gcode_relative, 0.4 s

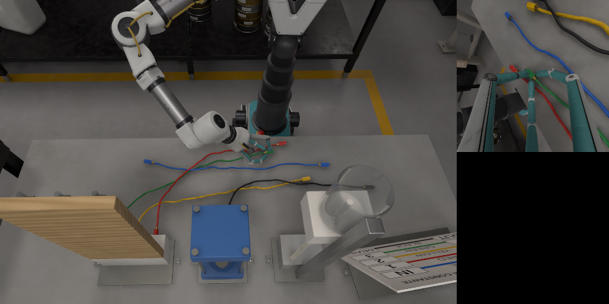R 432 -77 796, -17 65 -74, 18 -72 -67, 19, tips 0 -17 200, 13 7 199, -15 4 199. Base. Camera 980 -195 1738, -50 -2 -87, -4 100 0

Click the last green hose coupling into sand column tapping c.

G91 G1 X0.0 Y0.0 Z0.0 A0.0 B0.0 C0.0 S7.6
M100 (index) -24.7 -13.8 -9.9
M100 (middle) 17.9 -18.3 -7.6
